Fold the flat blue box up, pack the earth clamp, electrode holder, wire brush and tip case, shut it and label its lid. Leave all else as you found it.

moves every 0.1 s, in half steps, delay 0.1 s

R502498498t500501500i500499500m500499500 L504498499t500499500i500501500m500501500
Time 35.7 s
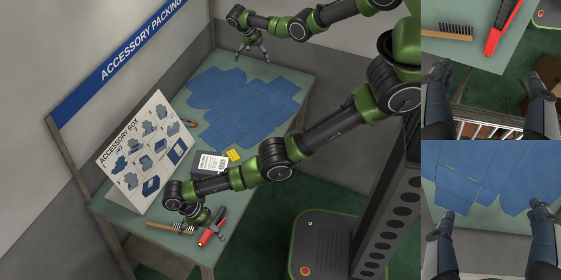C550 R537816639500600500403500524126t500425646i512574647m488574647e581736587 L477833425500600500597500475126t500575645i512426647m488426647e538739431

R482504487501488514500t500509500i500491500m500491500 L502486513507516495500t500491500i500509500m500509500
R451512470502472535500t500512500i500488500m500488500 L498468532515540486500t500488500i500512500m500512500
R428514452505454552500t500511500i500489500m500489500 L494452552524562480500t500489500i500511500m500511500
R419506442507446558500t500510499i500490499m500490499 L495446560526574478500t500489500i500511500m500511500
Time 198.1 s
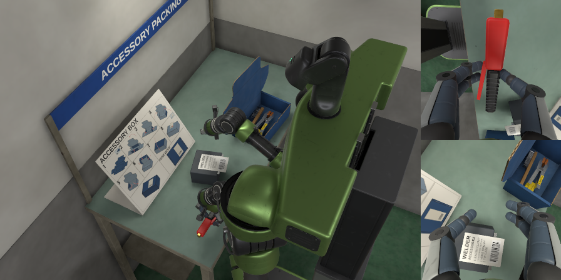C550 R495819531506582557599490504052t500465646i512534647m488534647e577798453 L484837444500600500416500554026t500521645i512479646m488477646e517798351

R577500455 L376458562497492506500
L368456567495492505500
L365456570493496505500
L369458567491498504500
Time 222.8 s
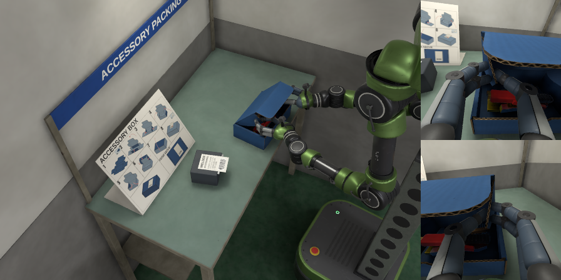C550 R566827590418506556556498583000t500490644i512507645m488505642e694796535 L538828549420504560560501580000t500509644i512489647m488495642e624796439

R502508498 L504518501504500509500
Ri500477488m500499500 Li500526487
Li500528486
hold
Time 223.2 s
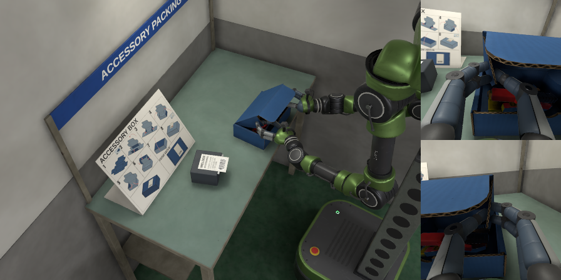C550 R567829590418500557557498582000t500490644i512507645m488505642e693796536 L538830548420500559559501580000t500509644i512490647m488495642e623796440

Rt500509496i500481491 Li500526487
Rt500504499i500492497 Li500525488
Rt500499500i500501500m500501500 L503506505
Rt500498500i500502500m500502500 Li500527486
Rt500497499i500502499m500504500 Li500528485
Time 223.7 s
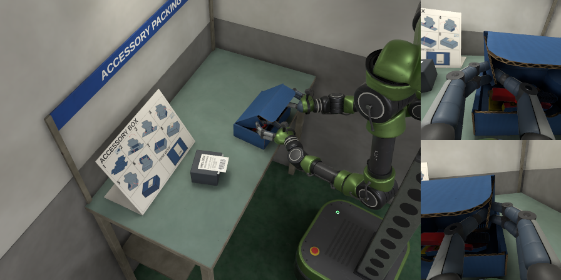C550 R567829590418500557557498582003t500489645i512511646m488506642e693796536 L538830549420500560560502580000t500509644i512492647m488495642e623796440

Rt500496500i500501499m500505501
Rt500494500i500506499m500508502
Rt500494501i500507500m500508503
Ri500506500m500507503
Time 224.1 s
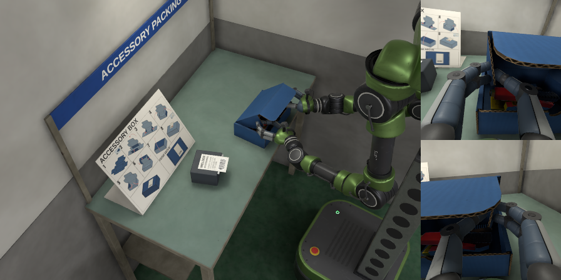C550 R567828590417500556556497583016t500483645i512518646m488513644e693796536 L539830549420500560560502580000t500510644i512493647m488495642e623796440

Rt500497501m500506503
Rm500504502
Rm500503501
R504500499i500499500m500502500
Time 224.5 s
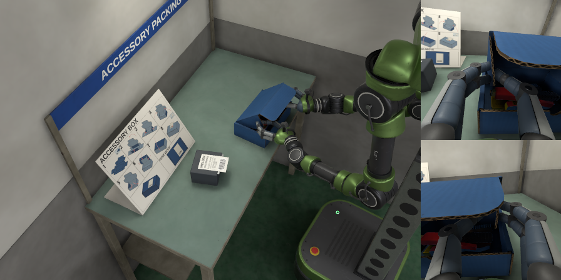C550 R567828590417500556556497583024t500480645i512522646m488520647e693796536 L539830549420500560560502580000t500510644i512493646m488495642e623796440

R534502480500506498500i500498500
R573502459500512498500i500497500
R606494467491520496500i500496500m500498499
R616480497477528494500i500496500
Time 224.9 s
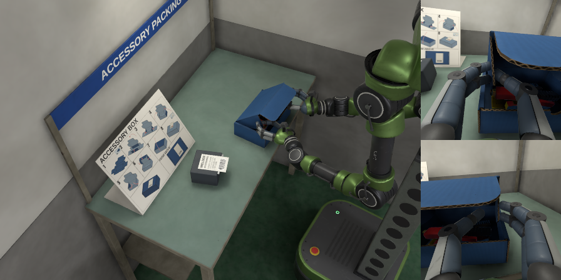C550 R576829586421502561561497579024t500480645i512521647m488521647e703793532 L538831549420500560560502580000t500510644i512495646m488494642e623796440

R596466540467536492500i500498500
R566456571465540491500m500499500
R529448583469532492500
R496448577475514491500
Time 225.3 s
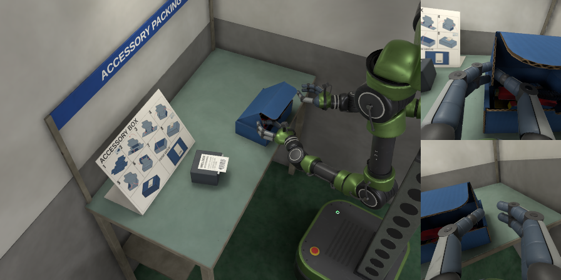C550 R589822595435519574576508565022t500480645i512519647m488519646e711789525 L539831549420500560560502580000t500510644i512495646m488494642e623796440

R472452564478498490500
R457456557478488486500
R433452553472476476500
R412450549466466465500
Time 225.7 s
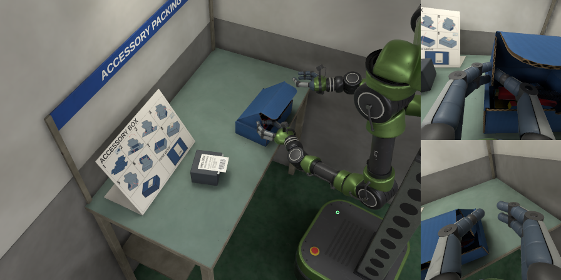C550 R582814605433533567573511567022t500480645i512519647m488519647e699793526 L539831549420500560560502580000t500510644i512495646m488494642e623796440

R397462528460452454500
R394478503455444445500
R397494477457444437500
R399500463462452432500
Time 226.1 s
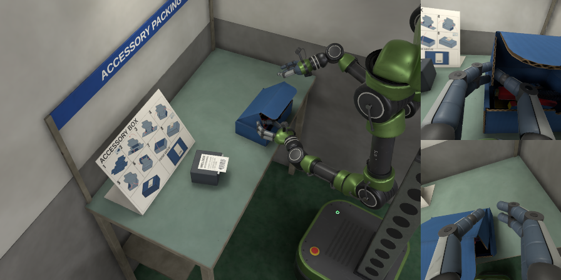C550 R563810607433566534553510584022t500480645i512519647m488519646e672798548 L539831549420500560560502580000t500510644i512495646m488494642e623796440

R410510457466466429500
R423518455471480425500
R447532460477492429500
R466542463482502434500 Lt500492497
